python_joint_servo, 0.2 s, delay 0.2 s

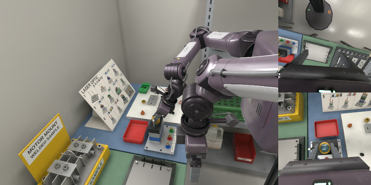R joints 75 62 -94 125 -67 -44 -24, 454 -228 140, 49 -8 -87, -17 -99 0, 38. L joints 151 34 -129 139 -54 32 -172, 323 131 303, 0 0 -100, 0 100 0, 110. Torso joints 828. Base. Camera 387 491 782, 15 -82 -56, -99 -12 -9
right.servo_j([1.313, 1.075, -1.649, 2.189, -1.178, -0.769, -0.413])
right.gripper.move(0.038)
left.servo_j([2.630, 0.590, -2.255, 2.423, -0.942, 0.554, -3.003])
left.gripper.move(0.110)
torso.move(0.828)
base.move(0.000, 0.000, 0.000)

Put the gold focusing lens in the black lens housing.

right.servo_j([1.306, 1.079, -1.653, 2.186, -1.162, -0.776, -0.426])
right.gripper.move(0.000)
